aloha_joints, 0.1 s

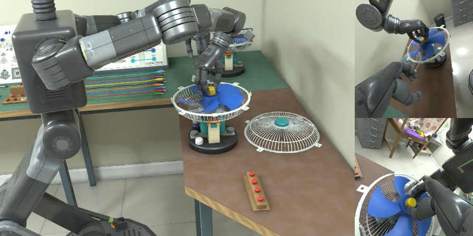R joints 109 14 -120 65 -48 109 25, 464 -140 201, 0 0 -100, -94 -33 0, 21, tips 15 28 124, 24 65 125, 6 64 126, -10 43 56, -22 42 51. L joints 75 38 -57 97 88 -77 -14, 490 95 228, 0 0 -100, -37 93 0, 37, tips 15 -21 124, 24 -72 125, 6 -73 125, -10 -40 66, -21 -39 60. Torso joints 314. Camera 110 -1194 688, 19 86 -47, 96 -26 -7
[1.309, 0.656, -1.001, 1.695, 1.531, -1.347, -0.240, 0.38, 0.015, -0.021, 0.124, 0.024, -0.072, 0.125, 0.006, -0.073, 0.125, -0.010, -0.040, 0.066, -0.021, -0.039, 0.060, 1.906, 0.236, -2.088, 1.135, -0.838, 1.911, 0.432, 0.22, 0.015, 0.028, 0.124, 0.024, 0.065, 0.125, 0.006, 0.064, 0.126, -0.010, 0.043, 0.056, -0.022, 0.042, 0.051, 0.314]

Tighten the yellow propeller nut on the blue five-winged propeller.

[1.308, 0.656, -1.002, 1.696, 1.531, -1.347, -0.240, 0.38, 0.015, -0.020, 0.124, 0.023, -0.071, 0.125, 0.006, -0.073, 0.125, -0.010, -0.040, 0.066, -0.021, -0.039, 0.060, 1.907, 0.323, -2.111, 1.123, -0.640, 1.778, 0.810, 0.07, 0.017, 0.046, 0.119, 0.022, 0.055, 0.122, 0.005, 0.054, 0.121, -0.010, 0.043, 0.056, -0.021, 0.041, 0.051, 0.314]
